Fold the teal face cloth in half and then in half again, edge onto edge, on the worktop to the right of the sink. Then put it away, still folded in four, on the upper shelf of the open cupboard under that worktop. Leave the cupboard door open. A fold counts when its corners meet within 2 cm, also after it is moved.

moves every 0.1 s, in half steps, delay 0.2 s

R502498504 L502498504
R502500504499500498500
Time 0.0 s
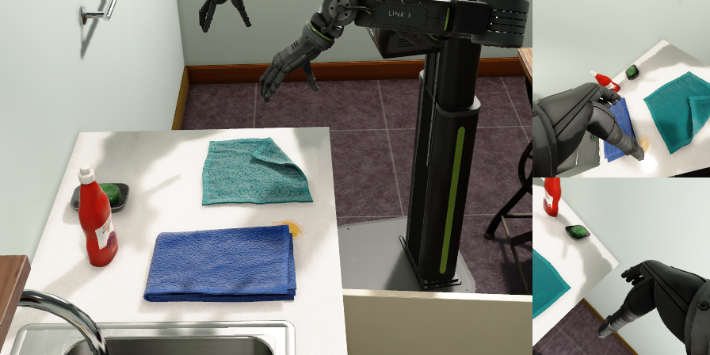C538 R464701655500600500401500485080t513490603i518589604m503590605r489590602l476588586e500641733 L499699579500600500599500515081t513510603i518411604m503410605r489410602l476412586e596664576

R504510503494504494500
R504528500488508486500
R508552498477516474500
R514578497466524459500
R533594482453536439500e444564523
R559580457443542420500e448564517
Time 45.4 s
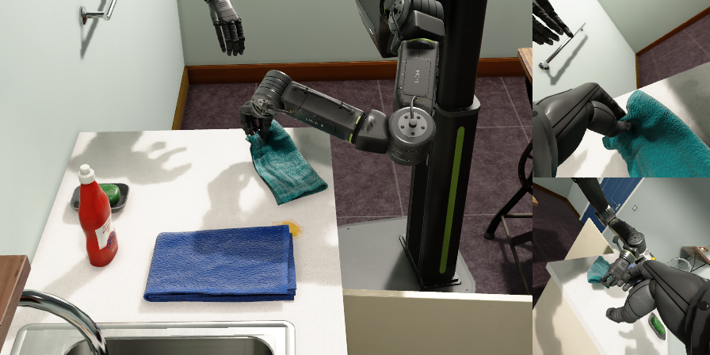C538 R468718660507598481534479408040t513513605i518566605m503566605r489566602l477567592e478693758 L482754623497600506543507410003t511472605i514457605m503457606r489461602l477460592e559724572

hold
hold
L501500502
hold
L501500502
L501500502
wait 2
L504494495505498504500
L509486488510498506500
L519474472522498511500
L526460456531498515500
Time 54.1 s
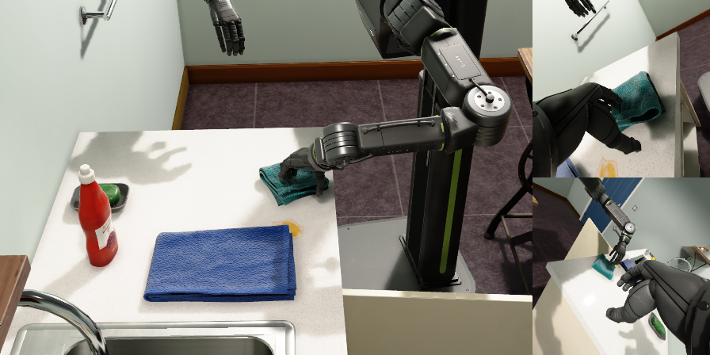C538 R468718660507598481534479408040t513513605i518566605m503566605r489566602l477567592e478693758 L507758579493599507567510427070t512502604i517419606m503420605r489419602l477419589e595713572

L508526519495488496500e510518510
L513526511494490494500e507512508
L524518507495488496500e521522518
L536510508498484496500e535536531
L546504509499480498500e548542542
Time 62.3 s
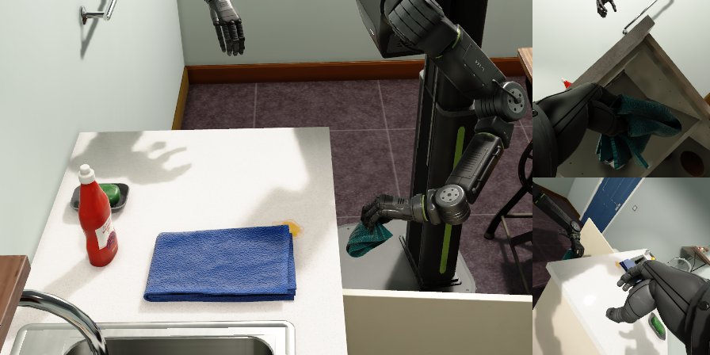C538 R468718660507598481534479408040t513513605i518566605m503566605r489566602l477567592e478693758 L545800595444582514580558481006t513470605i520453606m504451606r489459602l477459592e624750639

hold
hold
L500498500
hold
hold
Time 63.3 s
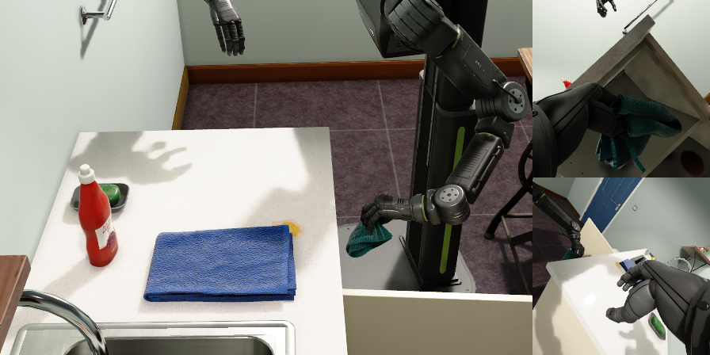C538 R468718660507598481534479408040t513513605i518566605m503566605r489566602l477567592e478693758 L544800595444582514580557481006t513470605i520453606m504451606r489459602l477459592e624750639

R501542502e500544500 L501542502e498542501
R503558501e500556500 L501558502e496554500
R503564501e501560502 L501564502e496560500
R504564503e501562502 L503564501e497560499
R502560504e501560502 L503560501e500560500
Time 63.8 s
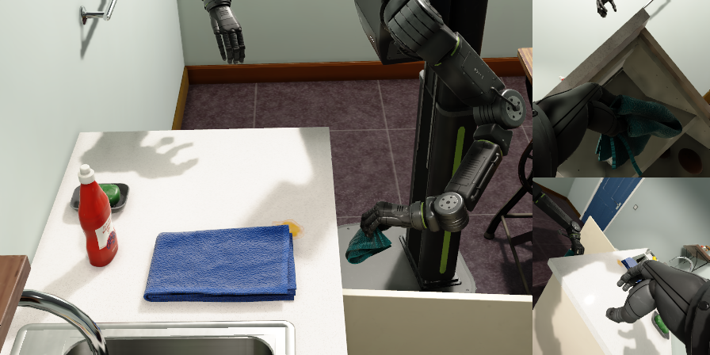C538 R468726660507598481534479408040t513513605i518566605m503566605r489566602l477567592e478701758 L544808595444582514580558481006t513470605i520453606m504451606r489459602l477459592e623757639

R502560504e500562500 L501560502e500560500
R501556502e500560500 L501556502e500560500
R501558502e500560500 L501558502e500560500
R503558501e500560500 L500558500e500560500
R503558501e500558500 L502558499e500560500
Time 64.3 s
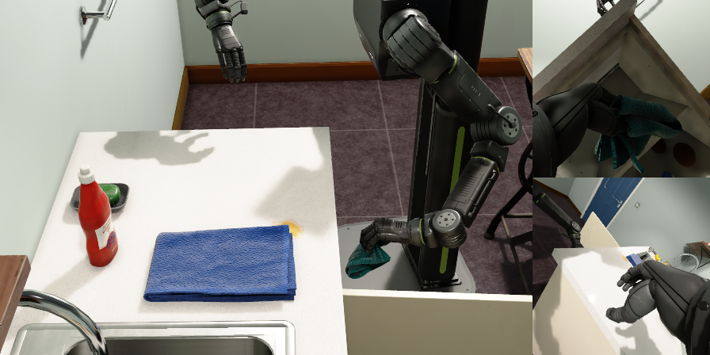C538 R468738660507598481534479408040t513513605i518566605m503566605r489566602l477567592e478712758 L545820595444582514580558481006t513470605i520453606m504451606r489459602l477459592e623769639

R503550501e500554500 L500550500e504556500
R501536502e500544500 L501536502e507546501
L501520502
hold
hold
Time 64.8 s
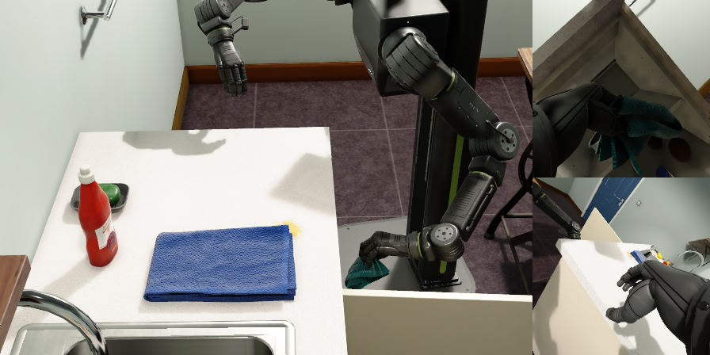C538 R468747660507598481534479408040t513513605i518566605m503566605r489566602l477567592e478721758 L544829595444582513580557481006t513470605i520453606m504451606r489459602l477459592e623778639

hold
hold
L487502500499500503500
L470506498500502504500
L436512496503506510500e468524463
L405518492503508514500e461524432
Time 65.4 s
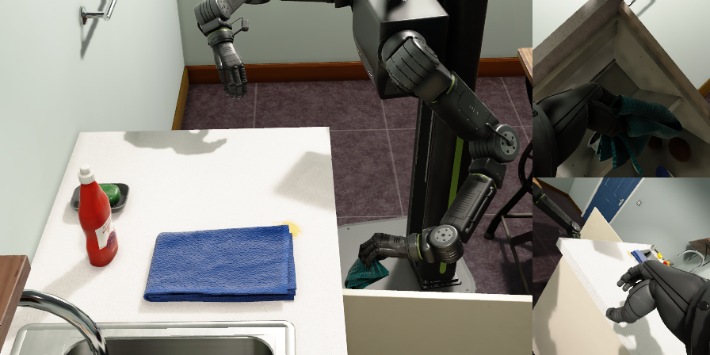C538 R468747660507598481534479408040t513513605i518566605m503566605r489566602l477567592e478722758 L543829595443581514579558481006t513470605i520453606m504451606r489459602l477459592e623780638

L382522491504510516500e444530417
R503500501 L369522489505510518500e424540423
L364522492504510516500e405548438
L359520497502508517500e395550453
L360516506500504513500
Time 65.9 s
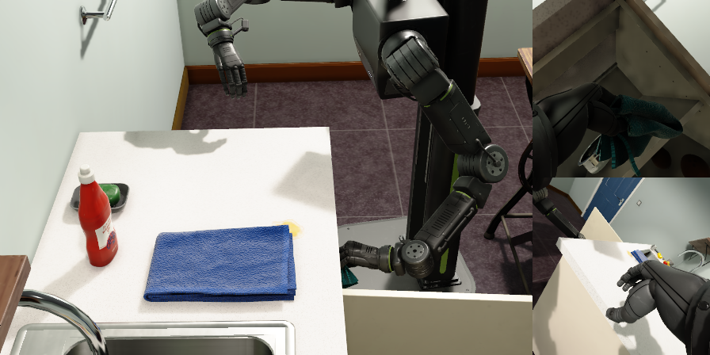C538 R468748660507598481534479408040t513513605i518566605m503566605r489566602l477567592e478722758 L521834593436575520571567479006t513470605i520453607m504451606r489459602l477459592e611787625

L357512514501500511500
L359508522502498508500
L357504525501496506500
L359504529500496504500
L359504529500496504500
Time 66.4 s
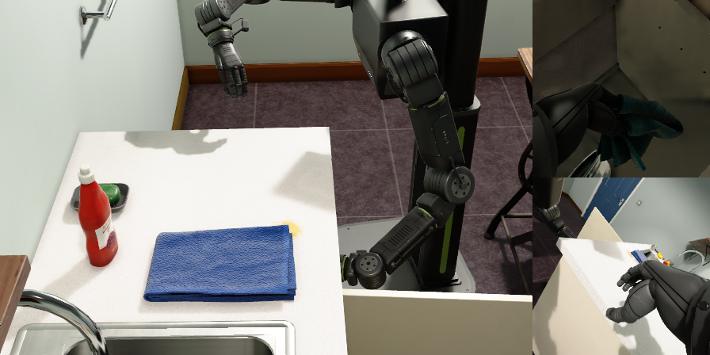C538 R468748660507598481534479408040t513513605i518566605m503566605r489566602l477567592e478722758 L496836595432570522566572479006t513470605i520452607m504451606r489459602l477459592e594794621

L360504531500496504500e388512499
L363508529500496504500
L380516526499496503500
L404528520499496503500
L441538514
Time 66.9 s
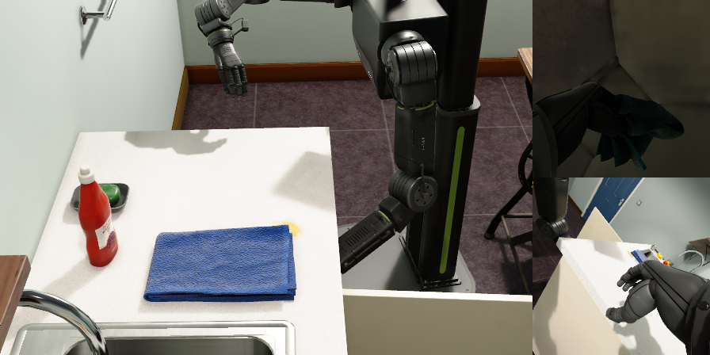C538 R468748660507598481534479408040t513513605i518566605m503566605r489566602l477567592e478722758 L466838601429567521564574481006t513470605i520452607m504451606r489459602l477459592e568798621

L478548510500498500500
L513550507
L537548505
L553544505
L560540506
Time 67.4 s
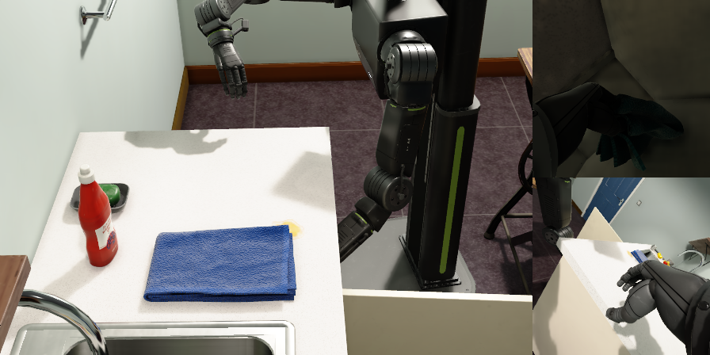C538 R468748660507598481534479408040t513513605i518566605m503566605r489566602l477567592e478722758 L460846602428567520564574482006t513470605i520452607m504451606r489459602l477459592e558797622

L562538505
L562534505
L562532505
L559530504
L553526505
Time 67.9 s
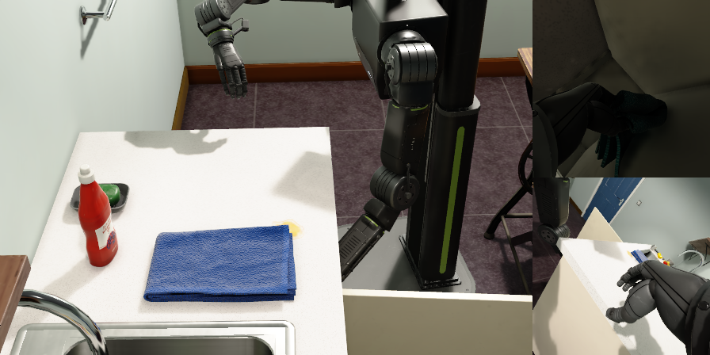C538 R468748660507598481534479408040t513513605i518566605m503566605r489566602l477567592e478722758 L471854603428567520564574482006t513470605i520452607m504451606r489459602l477459592e562798624

L546522505
L534516504
L524512503
L514506501
hold
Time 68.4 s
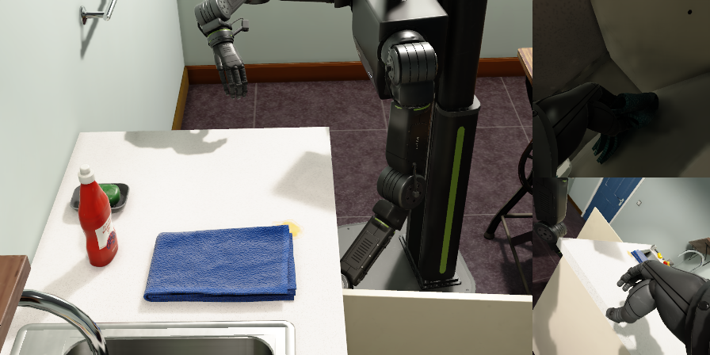C538 R468748660507598481534479408040t513513605i518566605m503566605r489566602l477567592e478722758 L480859604428567520564574482006t513470605i520452607m504451606r489459602l477459592e567799625

hold
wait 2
L503496501t502481493i497512495m500506497r501500500l499499501
L503494501499500498500t501493497i498502498m500499498r500492501l498494501
L504492503t500507499i499491499m500491499r500487501l499485501
L505492502500500496500t500512500i499488499m500489499r500484500l500483500
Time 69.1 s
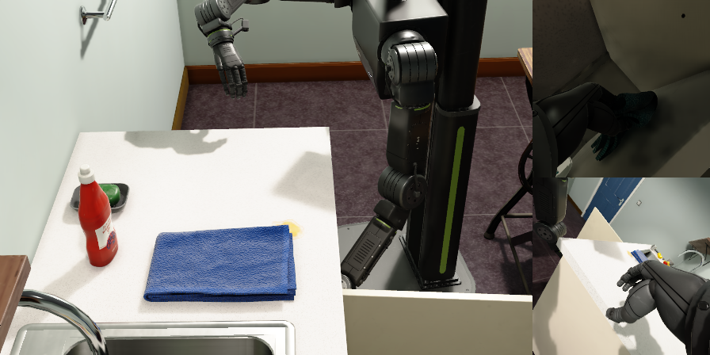C538 R468748660507598481534479408040t513513605i518566605m503566605r489566602l477567592e478722758 L482859604429567520564574482006t513470605i520452607m504451606r490458602l477458592e568799625

L507492501t500513500i498489499m500490500r500489499
L511492499500500496500m500495500r500492500l501494499
L522492495498500496500t500503500i499498500m500499500r500496500l501495499
L535492493497500495500e543498495
L549490489497500495500t500499500i500501500
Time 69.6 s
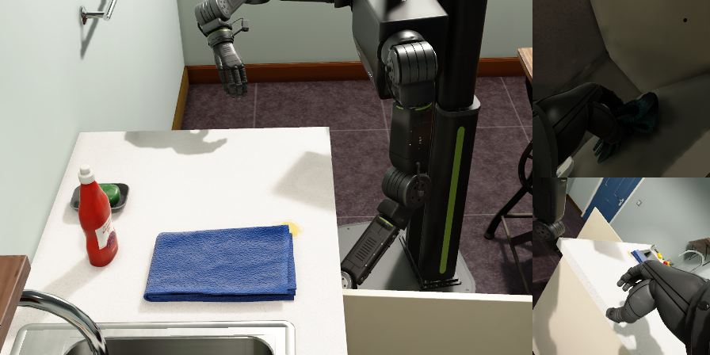C538 R468748660507598481534479408040t513513605i518566605m503566605r489566602l477567592e478722758 L482858604430569520566573481031t513482604i518439605m504439605r489441602l476441592e570799626

L559490486499500494500
L564490484499500494500
L564492484499500494500
L556492486499500494500
L543494488
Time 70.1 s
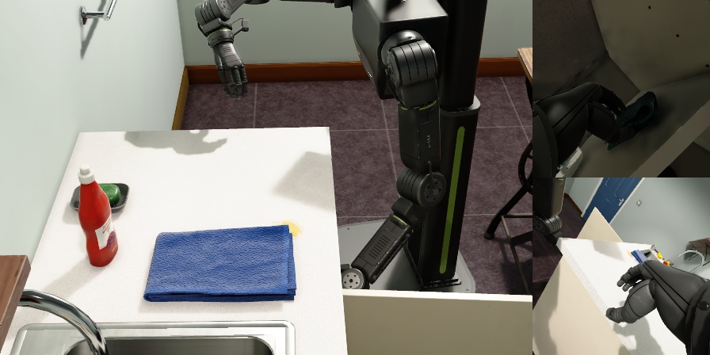C538 R468748660507598481534479408040t513513605i518566605m503566605r489566602l477567592e478722758 L491857602433572519569570481030t513482604i518439605m504439605r489439602l477437592e580798625

L528494494498500496500
hold
hold
hold
hold
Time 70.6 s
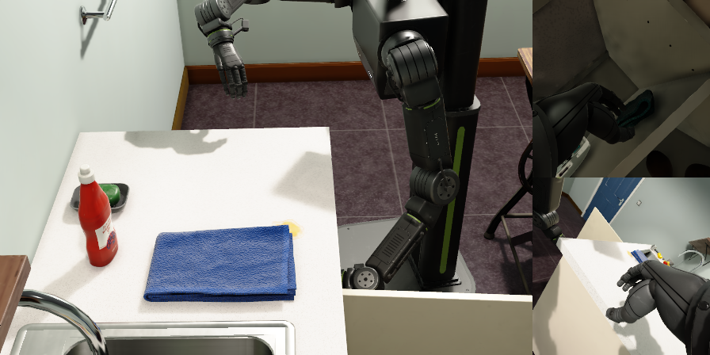C538 R468748660507598481534479408040t513513605i518566605m503566605r489566602l477567592e478722758 L499856599435574518571567480030t513482604i518439605m504439605r489439602l477437592e587797625

L514490497499502498500
L532478492499504494500
L555460484496506488500
L571446480495506482500
L575442480495506482500
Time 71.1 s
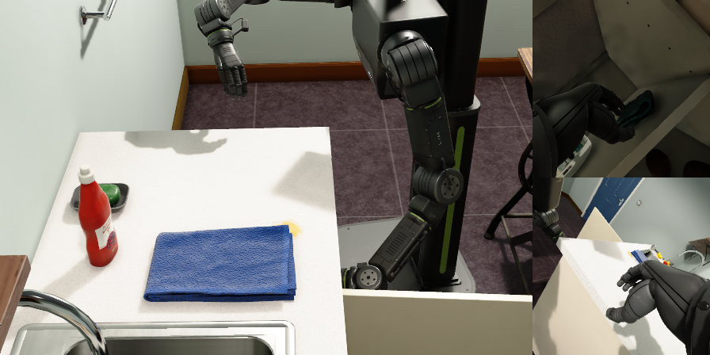C538 R468748660507598481534479408040t513513605i518566605m503566605r489566602l477567592e478722758 L502854598437576518572566479030t513482604i518439605m504439605r489439602l477437592e589796625

L572444481495506482500
L558456485497506486500
L541468491
L524480494
L512490498499502498500
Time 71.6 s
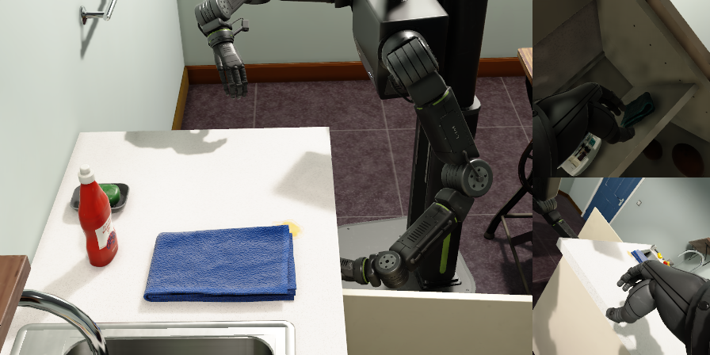C538 R468748660507598481534479408040t513513605i518566605m503566605r489566602l477567592e478722758 L515845595447583518579556474030t513482604i518439605m504439605r489439602l477437592e605789621

hold
hold
hold
L501496502t500503500i500497500m500497500r500497500l500497500e505494493
L502494499499498498500t500509500i500492500m500492500r500491500l500492500e507492492
L501490497497496495500t500514500i500486500m500486500r500486500l500487500
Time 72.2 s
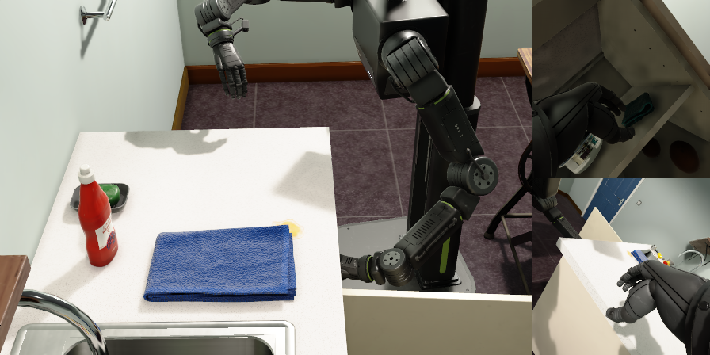C538 R468748660507598481534479408040t513513605i518566605m503566605r489566602l477567592e478722758 L518843594448584518579555473031t513482604i518439605m504439605r489439602l477436592e608787620

L503486496498496492500t500517500i500483500m500483500r500484500l500485498
L503482496497494490500t500518500i500485501m500482500r500485500l499486495
L503480494497494490500t500516499i500488500m500485500r500487500l500490495
L503480494497494490500i500491498
L503480494496494488500r500493500l499494497
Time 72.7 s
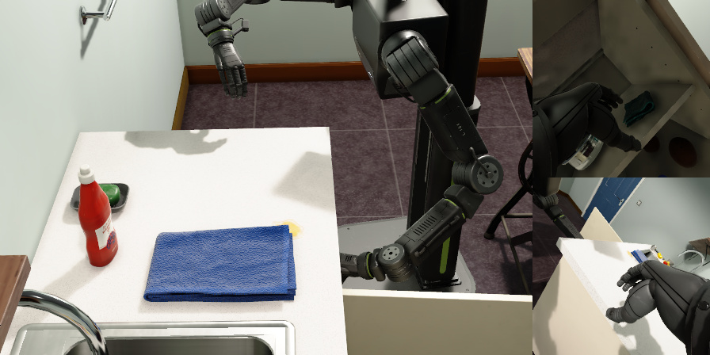C538 R468748660507598481534479408040t513513605i518566605m503566605r489566602l477567592e478722758 L518841593452586515582550474078t513506604i518416606m503415606r489416603l477418589e610785618

L502478495496494488500
L502478495496494488500
L503480494497494490500
L503480494497494490500
L502480495497494490500
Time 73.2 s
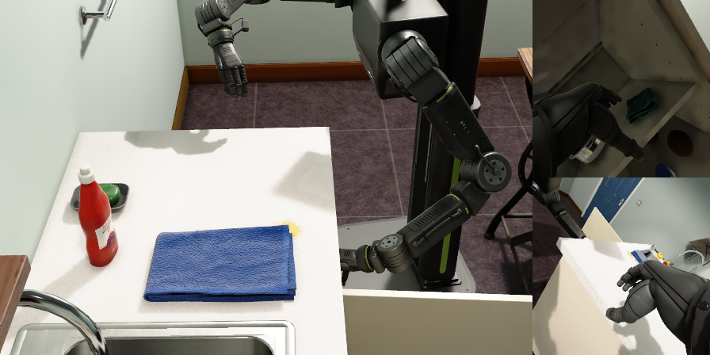C538 R468748660507598481534479408040t513513605i518566605m503566605r489566602l477567592e478722758 L518837591458590512587543477081t513510603i518414605m503411605r489409602l476412586e614781615

L502482495495494491500
L503486496
L502490499498496496500
hold
hold
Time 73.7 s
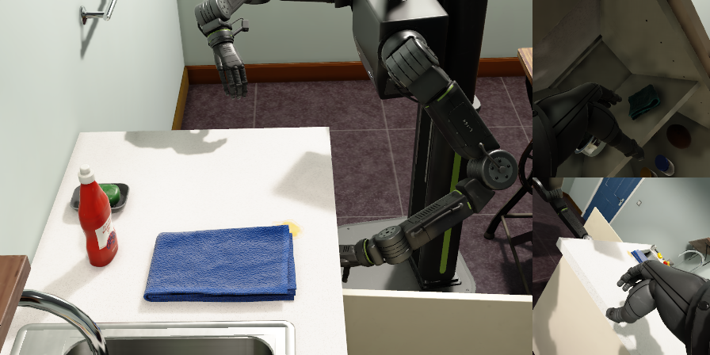C538 R468748660507598481534479408040t513513605i518566605m503566605r489566602l477567592e478722758 L519835590463592508590538479081t513510603i518414605m503411605r489409602l476412586e616777612

hold
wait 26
L488500499
L470504500500502504500
L441512500502504508500
L414518501502504512500
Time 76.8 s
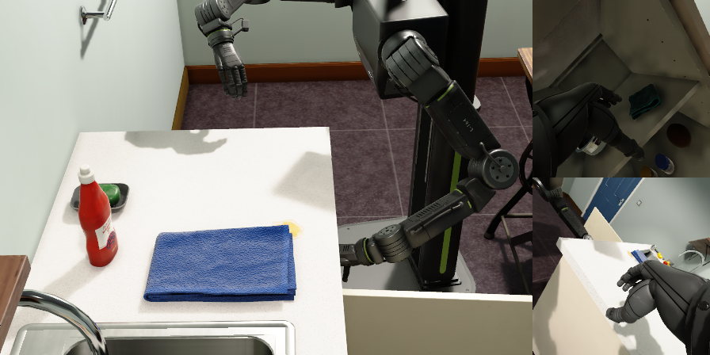C538 R468748660507598481534479408040t513513605i518566605m503566605r489566602l477567592e478722758 L518835590463593508590538480081t513510603i518414605m503411605r489409603l476412586e615778611

L393524499503504514500
L381526499504504516500
L379526500504504516500
L382526500504504516500
L389526501502504517500
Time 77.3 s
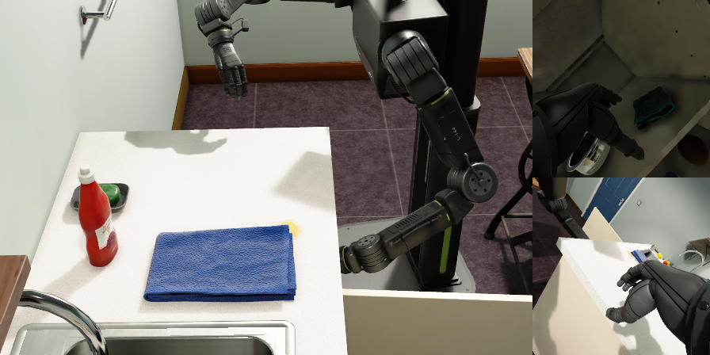C538 R468748660507598481534479408040t513513605i518566605m503566605r489566602l477567592e478722758 L500839590456589512586546478081t513510603i518414605m503411605r489409603l476412586e598788610

L395526500502504517500
L412524502503502514500
L430520501502502512500
L454514502503500510500
L469508501
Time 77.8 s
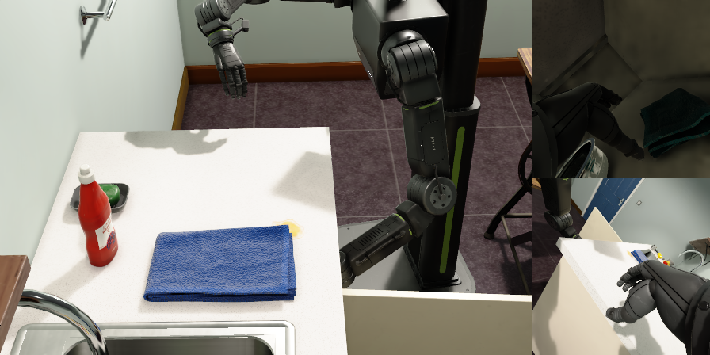C538 R468748660507598481534479408040t513513605i518566605m503566605r489566602l477567592e478722758 L481844589448584515581554477081t513510603i518414605m503411605r489409603l476412586e580793611

L483504502500500504500
hold
hold
hold
hold
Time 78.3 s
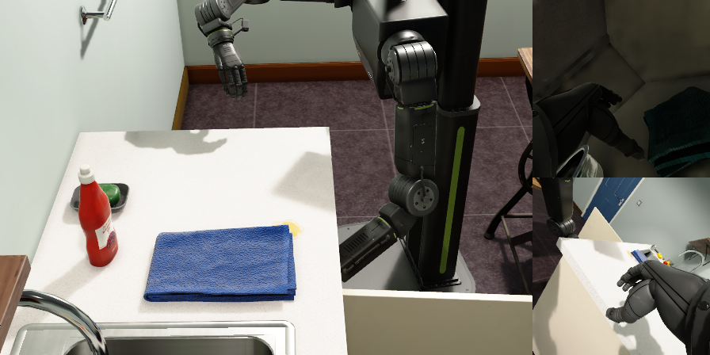C538 R468748660507598481534479408040t513513605i518566605m503566605r489566602l477567592e478722758 L474846590444581516578558478081t513510603i518414605m503411605r489409603l476412586e572795613

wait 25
L500502500
L498506501
L497510499
L496512500
L496512500
L496512502500498500500
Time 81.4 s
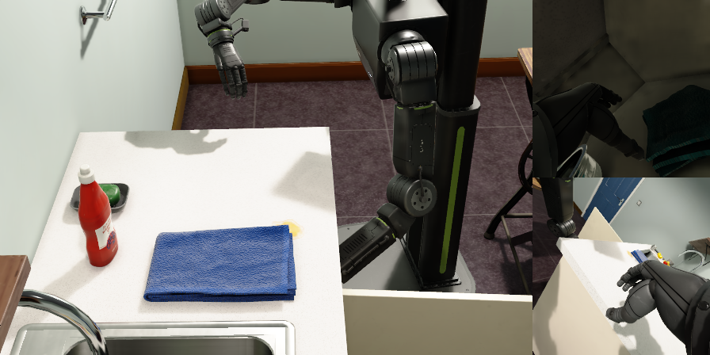C538 R468748660507598481534479408040t513513605i518566605m503566605r489566602l477567592e478722758 L474847590444581516578558477081t513510603i518414605m503411605r489409603l476412586e571795613

L498512501
L501512502
L501512502
L503512501
L503512501
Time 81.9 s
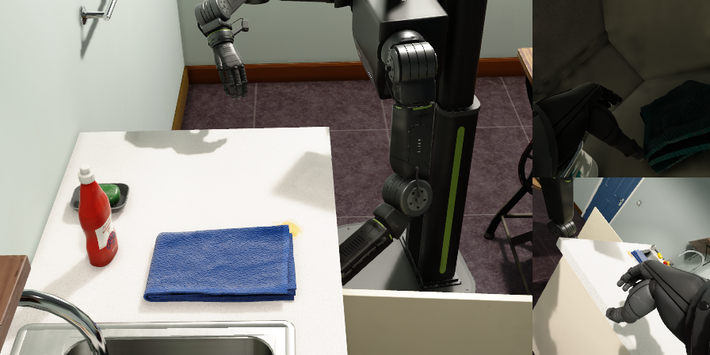C538 R468748660507598481534479408040t513513605i518566605m503566605r489566602l477567592e478722758 L473850590444581516578558478081t513510603i518414605m503411605r489409603l476412586e568795613

L503512501
L503512501
L503510501
L503508501
L503508501
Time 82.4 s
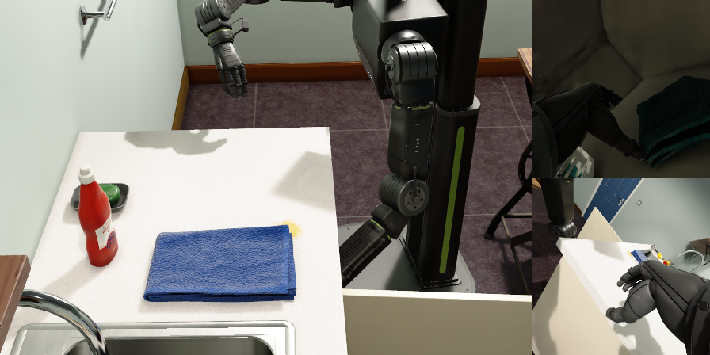C538 R468748660507598481534479408040t513513605i518566605m503566605r489566602l477567592e478722758 L473853590444581516578558478081t513510603i518414605m503411605r489409603l476412586e566795614

L501508502
L501506502
L501508502
L503508501
hold
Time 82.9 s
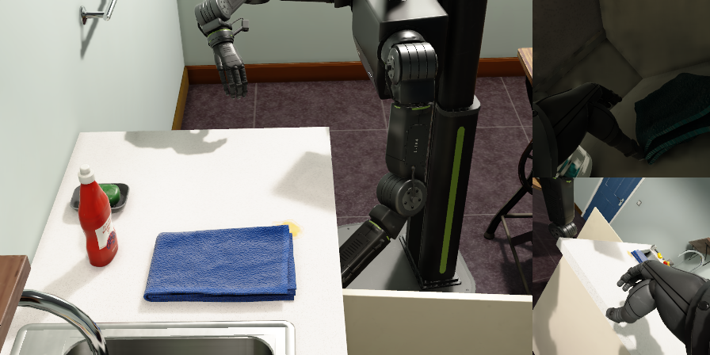C538 R468748660507598481534479408040t513513605i518566605m503566605r489566602l477567592e478722758 L473855589444581516578558478081t512510603i518414605m503411605r489409603l476412586e565795614

hold
L501498502
Lt501502499
Lt501503499
hold
Lt501503499
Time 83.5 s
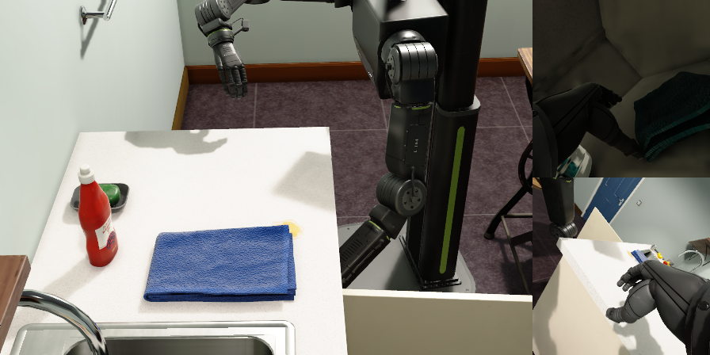C538 R468748660507598481534479408040t513513605i518566605m503566605r489566602l477567592e478722758 L473855589444582516579558478081t512509603i518414605m503411605r489409603l476412586e565795614

Lt501502499
hold
Lt501501499
hold
Lt502500500
Lt503500500
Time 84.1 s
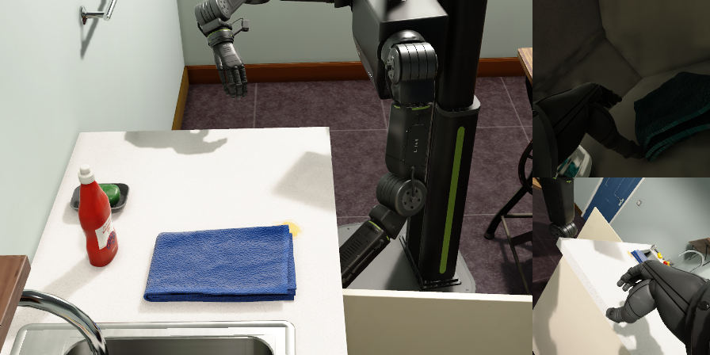C538 R468748660507598481534479408040t513513605i518566605m503566605r489566602l477567592e478722758 L473855589444581516578558478081t513510602i518414605m503411605r489409603l476412586e565795614

Lt503499500
Lt503499500
L501496502t502499500
L501490502t501499500
L501482502499500503500t500499500
L504472503
L505464502t497502501
L508458502501500502500t496503501
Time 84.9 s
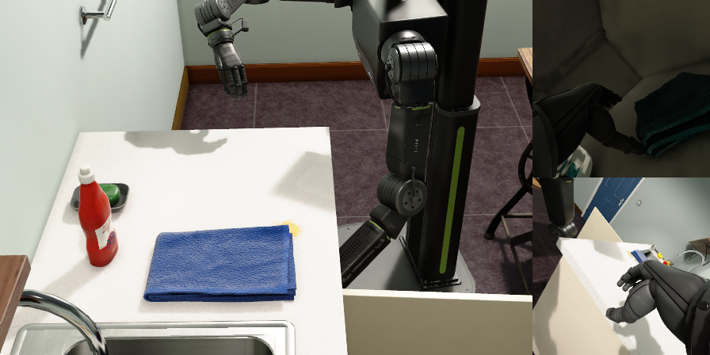C538 R468748660507598481534479408040t513513605i518566605m503566605r489566602l477567592e478722758 L473854590444581516578559478081t517507603i518414605m503411605r489409603l476412586e566795614

L511460503t498503500
L511464503t499502500
L509472504
hold
hold
